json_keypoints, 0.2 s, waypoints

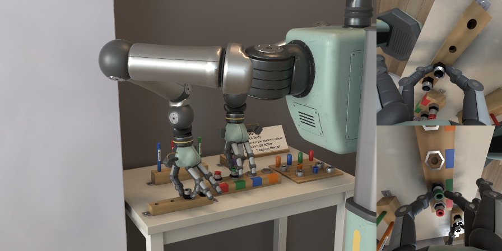R 478 88 72, -10 6 -99, -99 0 10, 20, tips 0 -20 144, 23 80 144, 0 17 146, -23 80 144. L 414 285 46, -7 -3 -100, 88 47 -7, 23, tips 0 22 145, 23 -102 130, 0 -19 147, -23 -102 130. Base. Camera -890 857 647, 88 -39 -27, -41 -91 -2
{"right": {"points": [490.4, 81.2, 190.8, 498.0, 88.4, 69.6, 458.4, 88.2, 73.7], "thumb": [0.0, -20.1, 144.1], "index": [23.0, 79.5, 144.1], "middle": [0.0, 17.4, 146.4], "ring": [-23.0, 79.5, 144.1]}, "left": {"points": [422.2, 289.6, 165.6, 433.3, 295.6, 44.4, 395.2, 275.3, 47.6], "thumb": [0.0, 21.6, 144.9], "index": [23.0, -101.8, 129.7], "middle": [0.0, -19.3, 146.8], "ring": [-23.0, -101.8, 129.7]}, "base": [0.0, 0.0, 0.000]}

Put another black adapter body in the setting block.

{"right": {"points": [490.8, 81.4, 191.1, 506.1, 88.6, 69.1, 450.8, 88.4, 74.8], "thumb": [0.0, -28.7, 144.1], "index": [23.0, 94.3, 135.8], "middle": [0.0, 24.2, 146.2], "ring": [-23.0, 94.3, 135.8]}, "left": {"points": [422.5, 289.8, 173.7, 426.4, 292.0, 53.1, 402.7, 279.3, 55.1], "thumb": [0.0, 13.6, 141.9], "index": [23.0, -95.5, 134.9], "middle": [0.0, -5.8, 141.8], "ring": [-23.0, -95.5, 134.9]}, "base": [0.0, -0.1, 0.000]}
